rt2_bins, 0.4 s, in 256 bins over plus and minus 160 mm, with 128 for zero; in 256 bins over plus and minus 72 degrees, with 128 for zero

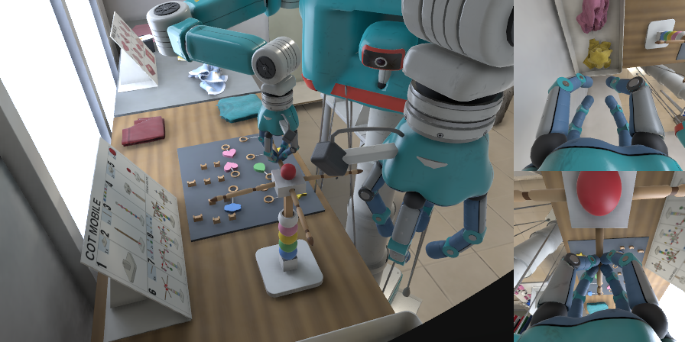R 343 -114 299, -2 -1 -100, 5 -100 1, 5, tips 0 -8 121, 10 0 121, 0 11 122, -11 0 122. L 603 220 495, 0 0 -100, 0 -100 0, 30, tips 0 22 123, 22 0 123, 0 -22 123, -22 0 123. Base. Camera 873 257 771, -61 -50 -62, -60 80 -6

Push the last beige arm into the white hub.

0 132 132 128 128 127 128 255 128 128 128 129 128 129 128 128 128 128 128 128 128 128 128 128 128 128 194 128 128 128 128 128 128 128 128 128 128 128 128 128 128 128
